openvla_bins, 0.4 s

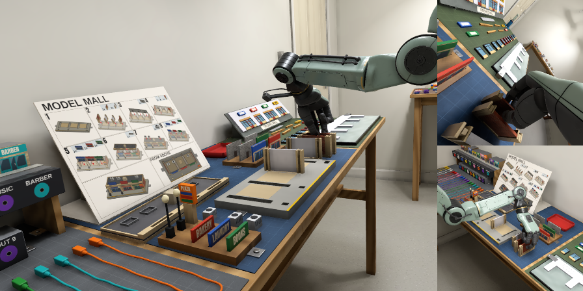R 324 -30 1048, 33 94 8, 54 -25 80, 14, tips 19 40 149, 30 73 150, 8 73 149, -13 49 80. Base. Camera 281, -10 -97 -21

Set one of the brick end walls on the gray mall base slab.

128 128 128 128 128 128 15 128 132 128 128 124 128 128 124 128 128 128 128 128 128 128
